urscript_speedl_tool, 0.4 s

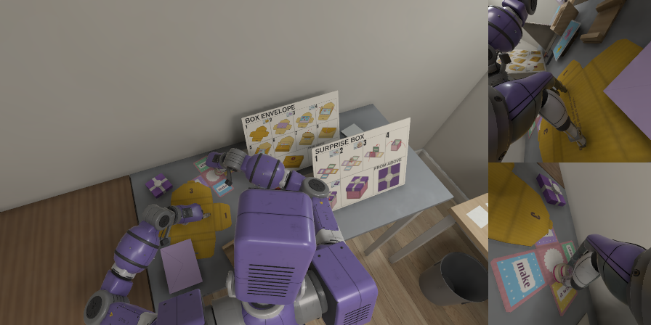R -104 1048 684, 13 94 32, -93 0 38, 12, tips 15 29 124, 15 66 125, 7 45 63, -10 43 56. L -191 1068 465, -10 94 33, -96 0 -28, 72, tips 15 12 123, 15 -106 124, 7 -44 75, -10 -41 66. Base. Camera 1080, 0 83 56, 100 0 0

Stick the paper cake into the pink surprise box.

speedl(in_tool([0.002, 0.001, 0.004, 0.00, 0.00, 0.00]), a=5) # right
rq_move(255) # right
set_thumb([0.000, 0.000, 0.000]) # right
set_index([0.000, 0.000, 0.000]) # right
set_middle([0.000, 0.000, 0.000]) # right
set_ring([0.000, 0.000, 0.000]) # right
speedl(in_tool([0.004, 0.002, 0.009, 0.01, 0.00, -0.01]), a=5) # left
rq_move(64) # left
set_thumb([0.000, 0.000, 0.000]) # left
set_index([0.000, 0.000, 0.000]) # left
set_middle([0.000, 0.000, 0.000]) # left
set_ring([0.000, 0.000, 0.000]) # left
set_base([0.000, 0.000, 0.000])
